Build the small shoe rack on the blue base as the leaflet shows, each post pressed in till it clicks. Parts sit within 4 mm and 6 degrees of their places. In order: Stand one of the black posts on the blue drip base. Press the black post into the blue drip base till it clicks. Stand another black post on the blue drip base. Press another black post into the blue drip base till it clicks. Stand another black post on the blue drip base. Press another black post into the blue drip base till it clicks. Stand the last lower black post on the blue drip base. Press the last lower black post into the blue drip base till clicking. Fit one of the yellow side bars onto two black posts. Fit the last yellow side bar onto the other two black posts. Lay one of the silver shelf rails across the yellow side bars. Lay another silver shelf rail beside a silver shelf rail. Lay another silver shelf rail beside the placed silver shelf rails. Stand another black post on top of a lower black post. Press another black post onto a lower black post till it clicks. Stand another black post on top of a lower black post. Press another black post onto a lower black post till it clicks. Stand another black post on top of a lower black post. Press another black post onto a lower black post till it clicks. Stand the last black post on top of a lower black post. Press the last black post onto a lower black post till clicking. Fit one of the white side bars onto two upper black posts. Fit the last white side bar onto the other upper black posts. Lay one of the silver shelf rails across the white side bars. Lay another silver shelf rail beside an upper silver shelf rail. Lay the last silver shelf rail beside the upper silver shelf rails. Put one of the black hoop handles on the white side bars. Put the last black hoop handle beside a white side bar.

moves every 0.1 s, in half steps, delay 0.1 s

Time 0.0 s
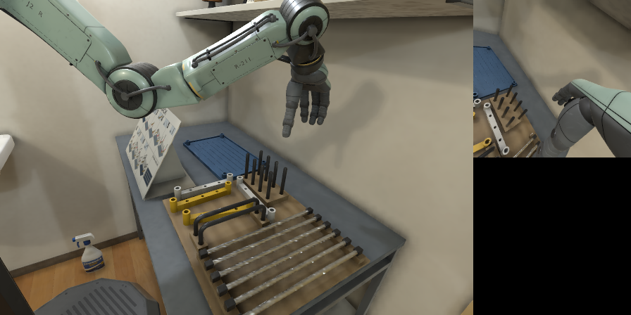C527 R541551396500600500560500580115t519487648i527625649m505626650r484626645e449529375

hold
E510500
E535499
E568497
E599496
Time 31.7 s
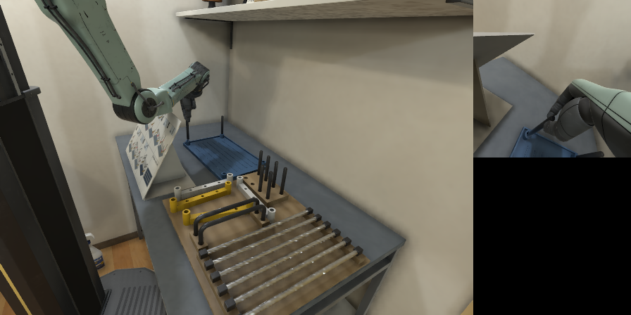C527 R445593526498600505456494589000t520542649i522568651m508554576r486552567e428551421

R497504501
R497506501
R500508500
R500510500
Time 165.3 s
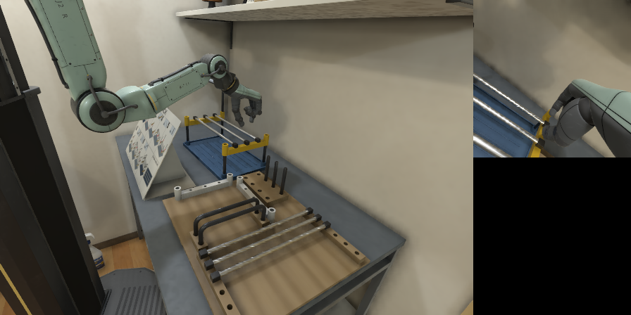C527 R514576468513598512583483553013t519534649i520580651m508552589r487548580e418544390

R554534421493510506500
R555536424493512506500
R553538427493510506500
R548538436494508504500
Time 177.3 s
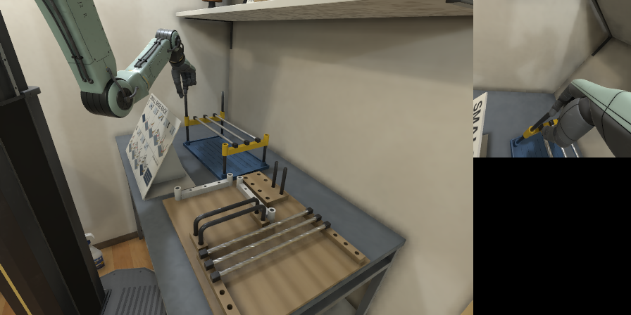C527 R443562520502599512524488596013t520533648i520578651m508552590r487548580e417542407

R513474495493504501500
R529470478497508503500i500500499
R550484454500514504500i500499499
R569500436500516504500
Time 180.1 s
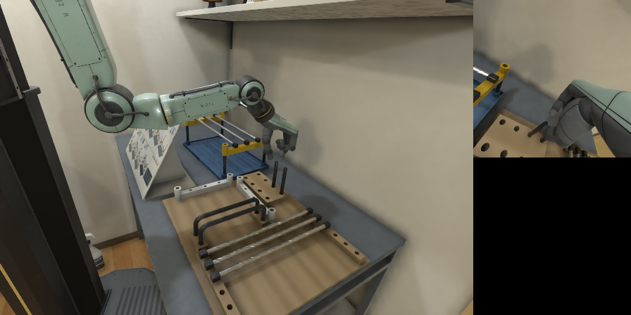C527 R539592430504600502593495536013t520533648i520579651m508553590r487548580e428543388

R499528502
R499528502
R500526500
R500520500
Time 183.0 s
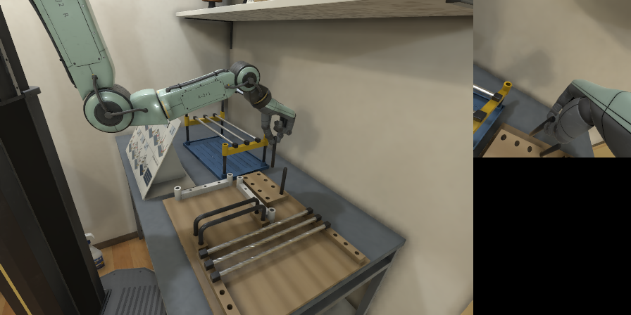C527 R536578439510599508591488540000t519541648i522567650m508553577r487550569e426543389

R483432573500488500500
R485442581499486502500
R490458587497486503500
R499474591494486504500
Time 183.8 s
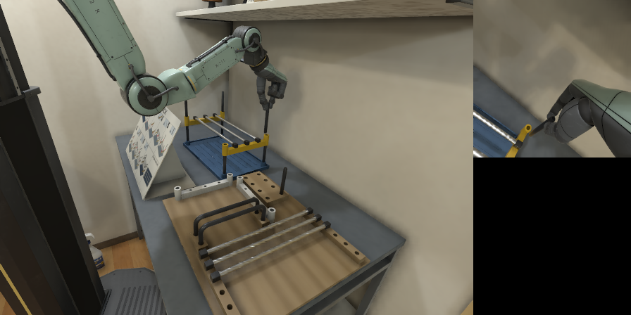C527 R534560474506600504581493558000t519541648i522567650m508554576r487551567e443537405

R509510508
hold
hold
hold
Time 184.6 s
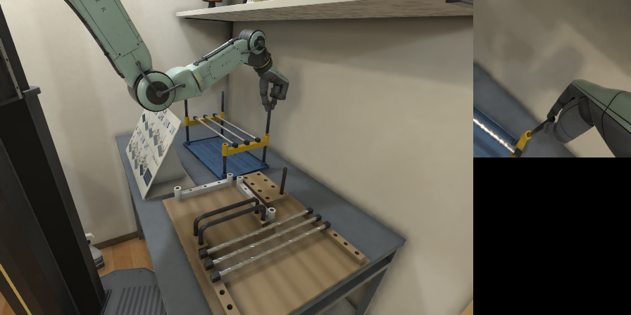C527 R536562477505600503580494560001t519541648i522567650m508554576r487552567e445536407

R499508502
R500510500
R500512500
R500512500
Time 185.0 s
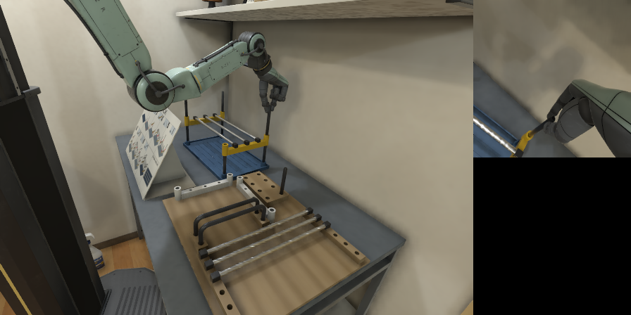C527 R536564478505600503580494560001t519541648i522567650m508554576r487552567e445536407

R500510500
R501508498502500501500
R501508498
R501510498
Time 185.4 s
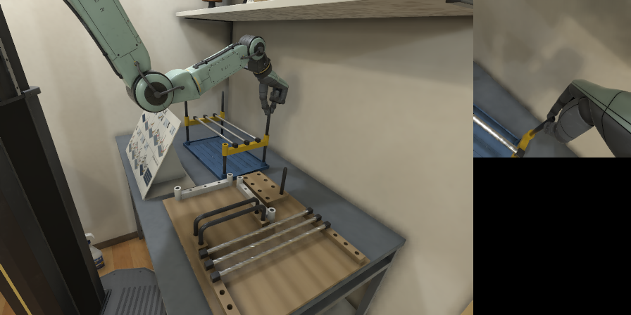C527 R536566478505600504580494560001t519541648i522567650m508554576r487552567e444536407

R501510498
R501508498501500503500
R500504500
R500500500500500500500
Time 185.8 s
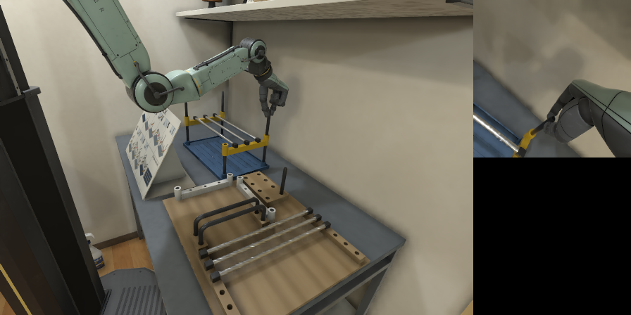C527 R536568477503600504580495560001t519541648i522567650m508554576r487552567e444536406

hold
hold
Rt502507498i501493498
Rt500501500i500499500
Rt500499500i500501500
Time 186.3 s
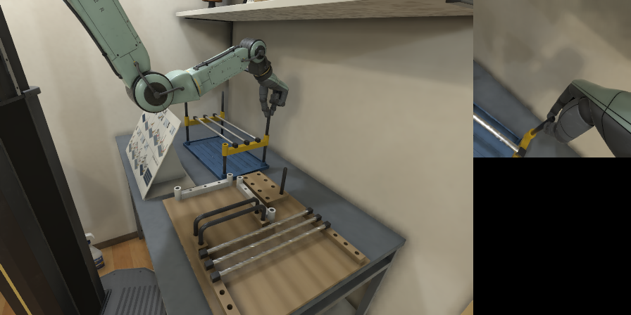C527 R536568477504600504580495560001t519541648i522568650m508554576r487552567e444536406

Rt500499500
Rt500499500i500501500
Rt500499500i500501500
Rt500495499i499505499m500500501r500500501
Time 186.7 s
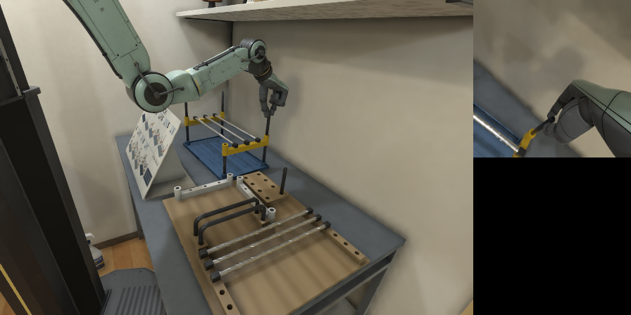C527 R536568477504600504580495560004t519539649i522569651m508554576r487552567e444536406

Rt501492500i499510499m500501504r500498505
Rt501494500i499509500m500498508r500497508
Rt500498500m500496507r500497508
Rt500501500m500498507r500499507
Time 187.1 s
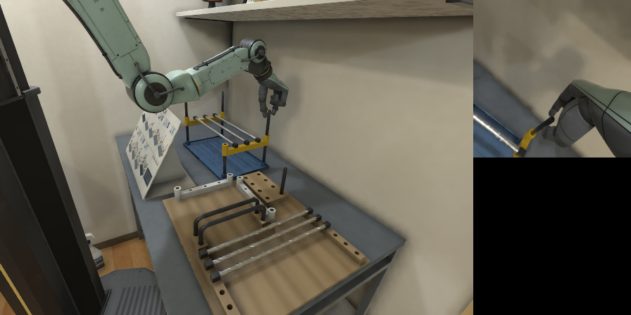C527 R536568477504600504580495560014t520532648i521579650m508552583r487549575e444536406

Rm500500506
R500492500r500500503
R500480500
R496470498
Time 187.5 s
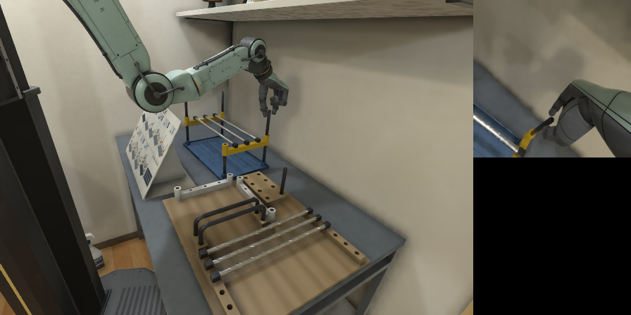C527 R536567477504600504580494560013t520533648i521579650m508552589r487548579e444536406

R492468494m500500501
R487474490
R481486483
R479496482
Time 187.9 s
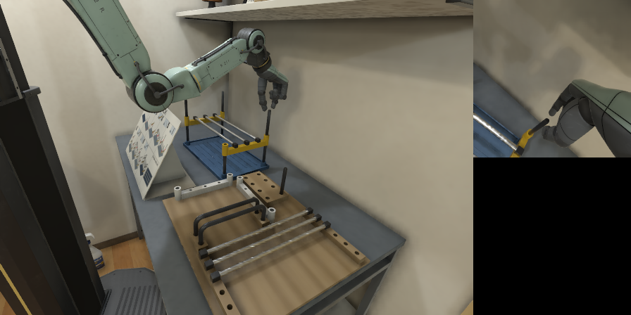C527 R534561476504600504580494560013t520533648i521579650m508552589r487548580e444536406

R486502487
R492506494
R496512498
R498514499
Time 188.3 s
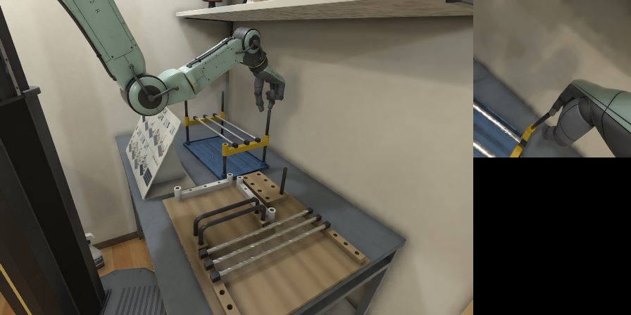C527 R531561473504600504580494560013t520533648i521579650m508552589r487548580e441538404

R499518497
R499522497
R499528497
R498532499i499501500
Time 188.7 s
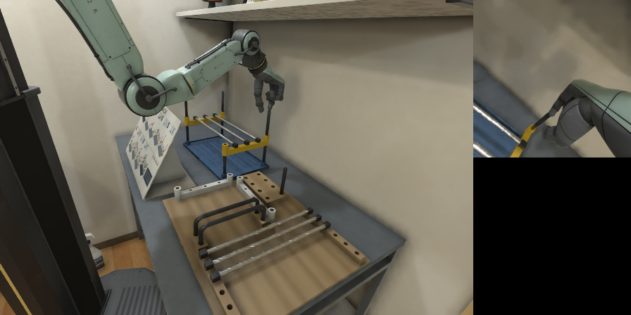C527 R531562474505600506580492560012t520533648i521577650m508552589r487548580e440538404

R497538497
R497538497i499502501
hold
Ri499503501
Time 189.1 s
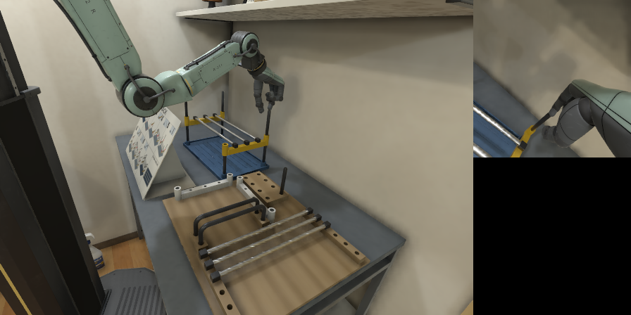C527 R531562474507600507580490560013t520533648i521578649m508552590r487548580e440538403

Ri499503501
hold
R499528497i499503502
R499514497
R499496497
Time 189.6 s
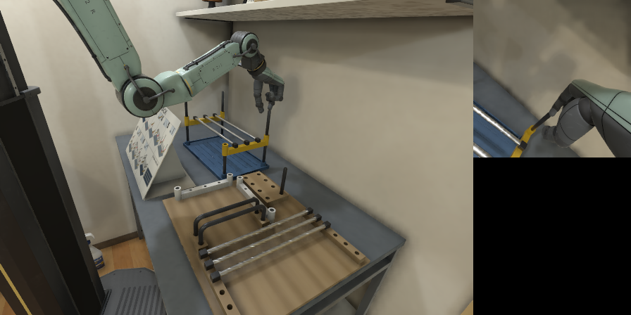C527 R531562473506600507580491560013t520533648i520578650m508552590r487548580e440539403

R497482497497502503500
R494478480503506497500
R487492451511512490500i500498499
R490512424514514489500
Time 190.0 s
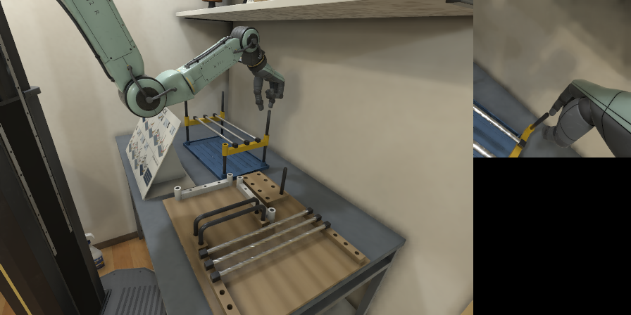C527 R530559472506600506581491558014t520533648i520581651m508552590r487548580e439539402

R503524408513516490500
R516532404509518493500
R523536407503518497500
R526538411500516500500
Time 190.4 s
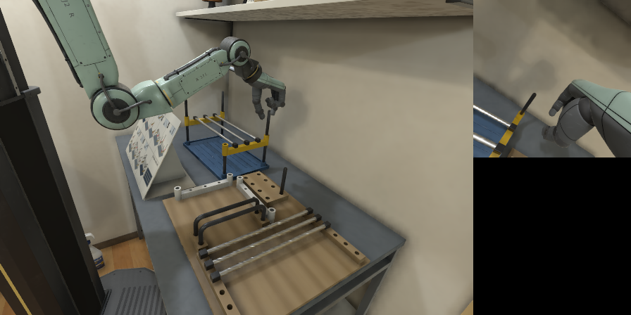C527 R531563453514598515586480546013t520533648i520579650m508552590r487548580e426543391

R527542413497516503500
R530548417493516506500
R534556423492514508500
R535562435492512509500
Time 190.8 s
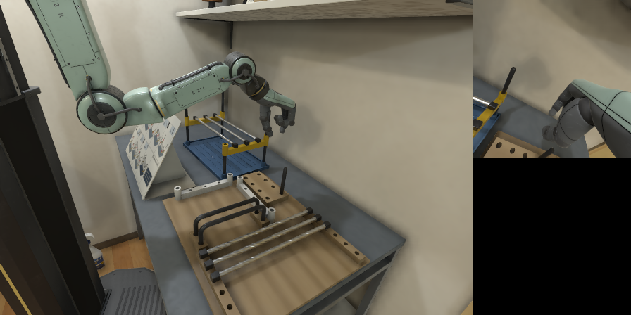C527 R537573434514598512592483536013t520533648i520579650m508552590r487548580e424544387

R532566446490512509500
R526564461490510509500
R517554477492508508500
R510542487494506504500
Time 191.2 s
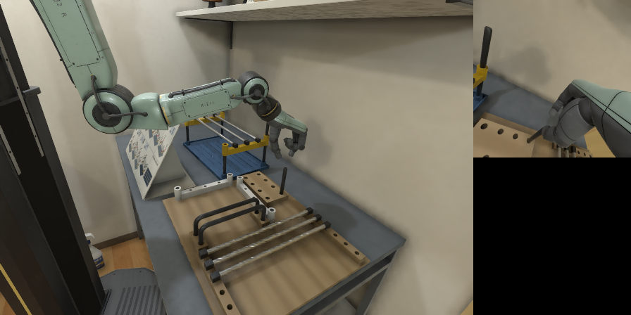C527 R544588421506600504596493528013t520533648i520579650m508552590r487548580e429543387

R502534494
R500528500
R497528501
R497526501
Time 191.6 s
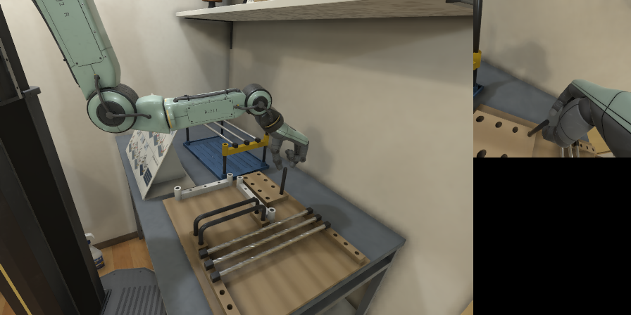C527 R545595419505600502596494526013t520533648i520579650m508552590r487548580e430543387

R500524500
R500518500
R500508500
hold
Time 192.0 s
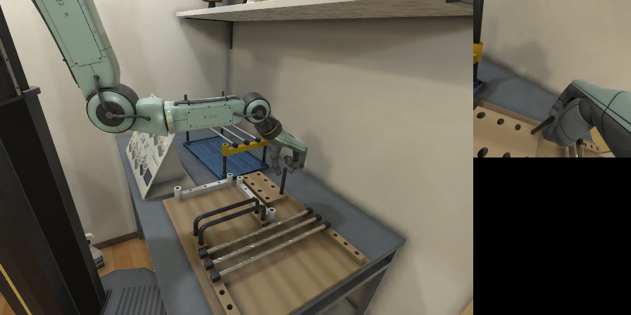C527 R545600420506600502596494526013t520533648i520579650m508552590r487548580e429543387

hold
R500500500t500503500i501496500
Rt500504500i501494500
hold
Rt500504500i501494500
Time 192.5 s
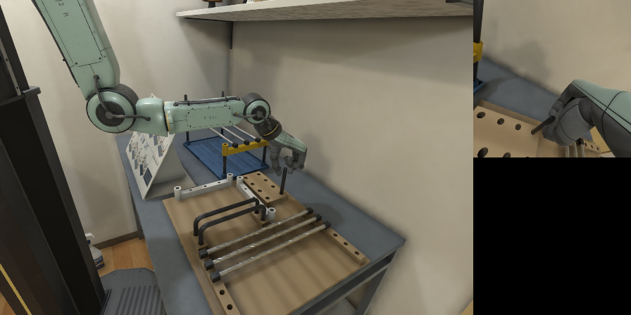C527 R545600420506600502596494526008t520536648i521575650m508552590r487548580e429543387

Rt500503500i501494500
Rt499503500i500494500
Rt499504500i500494500
Rt500499500i500498499
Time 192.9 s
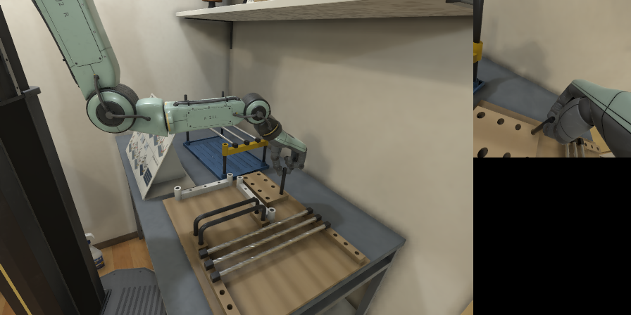C527 R545600420506600502596494526003t520539648i522569651m508552590r487548580e429543387

Rt501505499i501494498m500500499r500500499
Rt502510497i502489496m500500496r500500496
Rt502515495i502487495
Rm500500496r500500496
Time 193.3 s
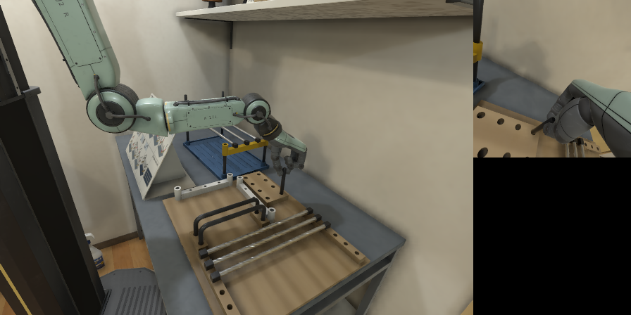C527 R545600420506600502596494526001t519539649i522567650m508552588r487548578e429543387

R500494500i502487495m500500496r500500497
R500482500t502514496m500500496r500500497
R500474500m500500496r500501497
R500472500m500500496r500501497
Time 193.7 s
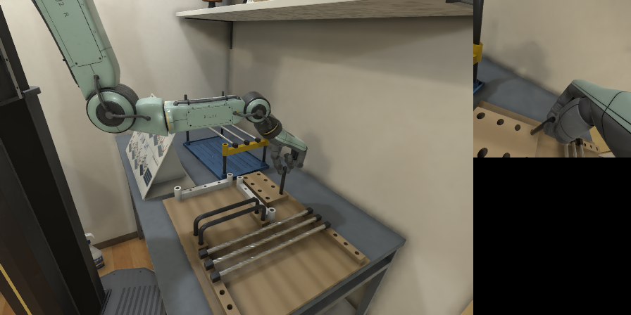C527 R545598420506600502596494526000t519541648i522567650m508552582r487548573e429543387

R497468501500496500500
R497462503500490500500m500500496r500501497
R484456506502484501500
R469446515502476501500
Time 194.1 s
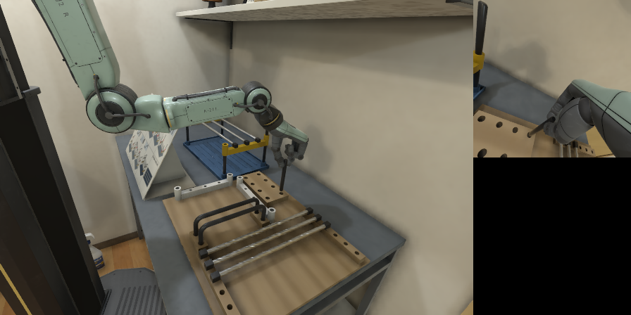C527 R544591420506600502595494530000t519541648i522567650m508552579r487549570e429543387

R452440525502470501500m500502498r500501498
R441436531503466499500
R436438537502464501500
R432442540502462501500
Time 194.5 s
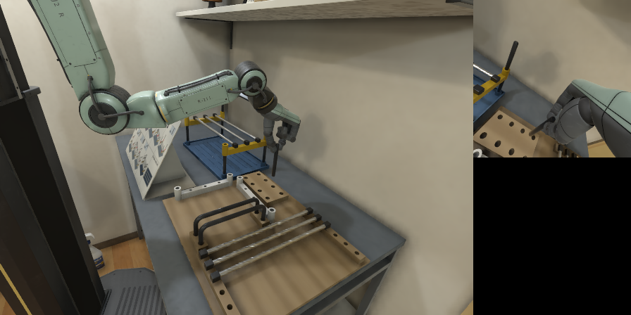C527 R535579425506600505587492549001t519541648i522567650m508554576r487551568e425544386

R431444542502462501500
R432450540501464503500
R433454543501464503500
R433458543501462503500
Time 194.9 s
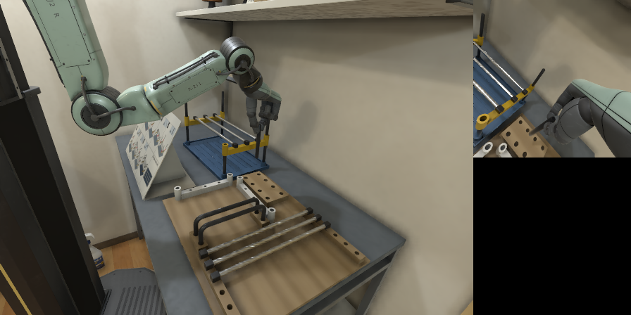C527 R520566433505600506570492571001t519541648i522567650m508555575r487551567e422544386

R436464542499462502500
R438472543499464502500
R440480542499464502500
R444490539499464502500
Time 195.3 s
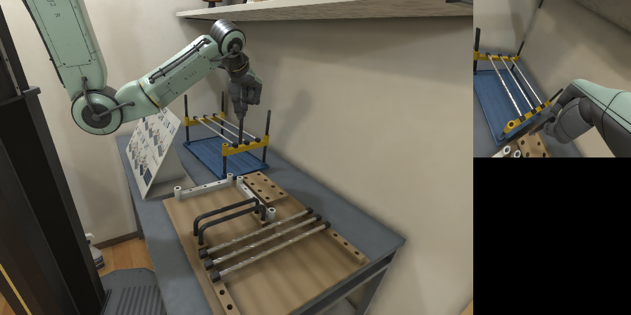C527 R505558443503600507548493587001t519541648i522567650m508555575r487551567e421544387

R453500532499466502500
R468512523499472502500
R483520514499480502500
R493520506500488500500
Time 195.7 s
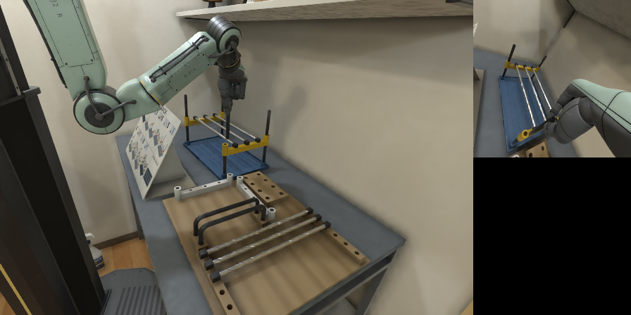C527 R495558449501600506525494597001t519541648i522567650m508555575r487551567e421544388

R497516501502494501500
hold
hold
hold
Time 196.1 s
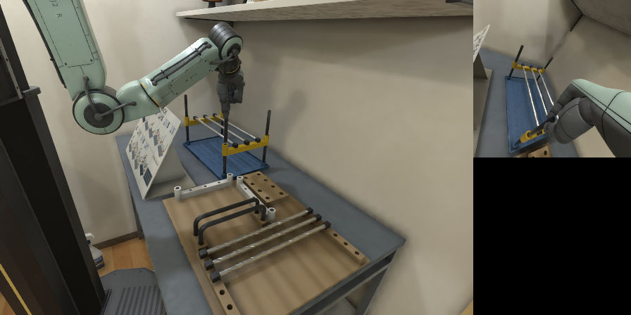C527 R494562450501600506519494598001t519541648i522567650m508555575r487551567e421544387

R500502500
R499504502
R497506501
R498508499
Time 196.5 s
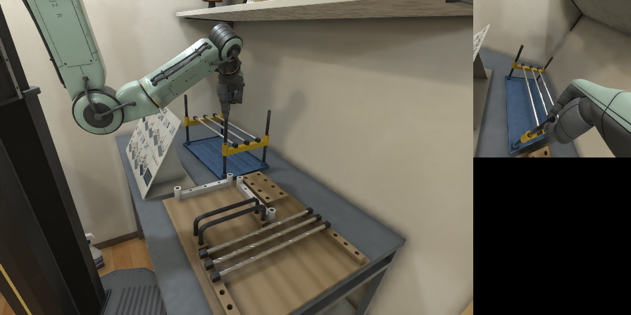C527 R494562450501600506520494598001t519541648i522567650m508555575r487551567e421544387

R500510500
R500510500
R500510500
R500510500498500499500
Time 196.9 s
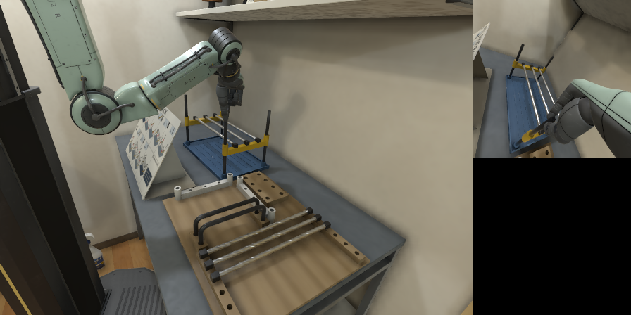C527 R494564450501600506520494598001t519541648i522567650m508555575r487551567e420544387

R499510502
R499510502
R499510502
R499510502498500499500
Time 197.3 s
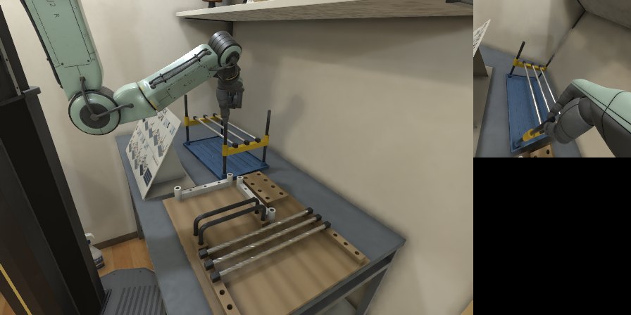C527 R494567450501600505520494598001t519541648i522567650m508555575r487551567e419544387

R499508502
hold
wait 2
Rt501507498i501493498
Rt500501500i500499500
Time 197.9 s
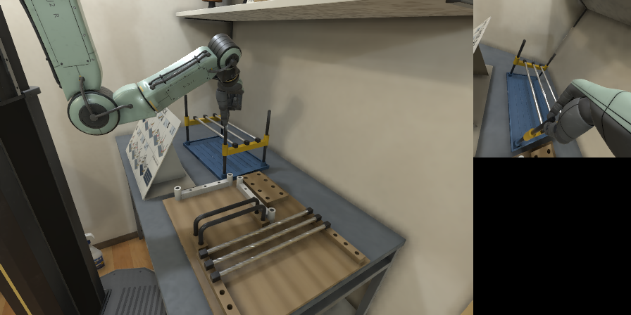C527 R494568451501600505520495598001t519541648i522567650m508555575r487551567e418544387

Rt500499500i500501500
Rt500499500
Rt500499500i500501500
Rt500499500i500501500
